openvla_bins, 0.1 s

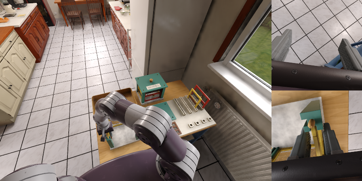R -189 309 828, 4 72 69, -95 24 -19, 28. L -474 444 476, -61 25 75, 45 -67 59, 94. Base. Camera 1771, 0 -66 -75

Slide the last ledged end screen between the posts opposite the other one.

128 125 125 128 128 128 77 128 128 128 128 128 128 255 128 128 128
